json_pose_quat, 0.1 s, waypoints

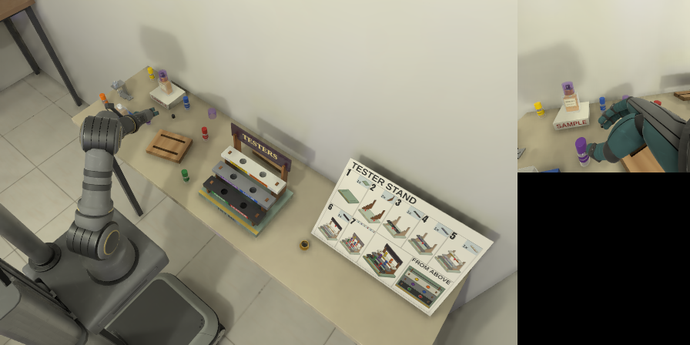R 495 359 106, 36 66 -66, 88 -48 1, 35, tips 13 15 104, 18 64 105, 4 63 106. Base. Camera 0 -592 1171, 44 36 -83, 64 -77 0
{"arm": {"position": [0.495, 0.359, 0.106], "rotation": [0.207, -0.782, -0.468, -0.357], "gripper": 0.035, "thumb": [0.013, 0.015, 0.104], "index": [0.018, 0.064, 0.105], "middle": [0.004, 0.063, 0.106]}, "base": [0.000, 0.000, 0.000]}

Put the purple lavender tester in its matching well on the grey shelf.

{"arm": {"position": [0.495, 0.369, 0.096], "rotation": [0.209, -0.783, -0.462, -0.361], "gripper": 0.036}}
